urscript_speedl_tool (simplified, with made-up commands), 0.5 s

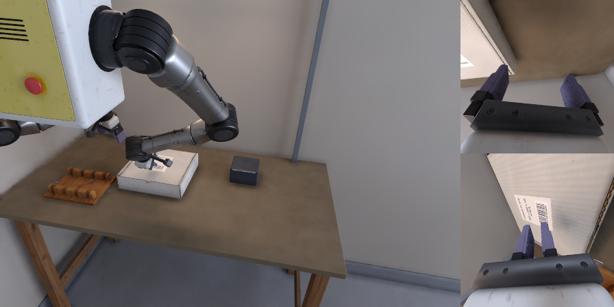R -279 670 1003, 13 73 67, -14 68 -72, 16. L -479 627 1128, 5 96 28, -88 -9 46, 94. Base. Camera 792, 3 53 85, 100 -5 0

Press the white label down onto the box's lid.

right: speedl(in_tool([-0.001, -0.032, 0.030, 0.00, 0.00, 0.00]), a=5)
right: rq_move(211)
left: speedl(in_tool([0.000, 0.000, 0.000, 0.00, 0.00, 0.00]), a=5)
left: rq_move(0)
set_base([0.000, 0.000, 0.000])
